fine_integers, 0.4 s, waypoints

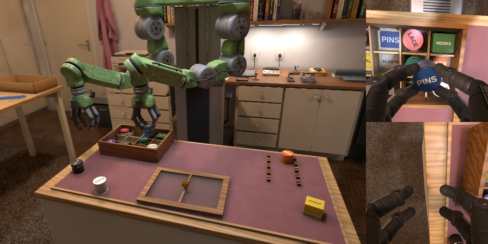R 419 -388 922, 1 7 -100, 2 100 7, 38, tips 18 -27 147, 18 27 147, -18 27 147, -18 -27 147. L 401 -97 948, -11 3 -99, -1 100 4, 19, tips 19 17 146, 18 -18 146, -18 -20 146, -18 19 146. Base. Camera 1261 340 1374, -87 -29 -40, -30 95 -3
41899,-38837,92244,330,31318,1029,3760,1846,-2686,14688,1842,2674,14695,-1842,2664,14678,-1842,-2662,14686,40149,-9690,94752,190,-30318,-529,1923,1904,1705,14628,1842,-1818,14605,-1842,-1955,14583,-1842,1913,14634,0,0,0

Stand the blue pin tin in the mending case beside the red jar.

40464,-43890,92224,308,31470,134,3771,1851,-2691,14686,1842,2684,14690,-1842,2674,14673,-1842,-2670,14680,34554,-18825,93397,192,-30077,-492,442,1867,841,14309,1842,-592,14117,-1842,-745,14155,-1842,636,14197,-3,0,0
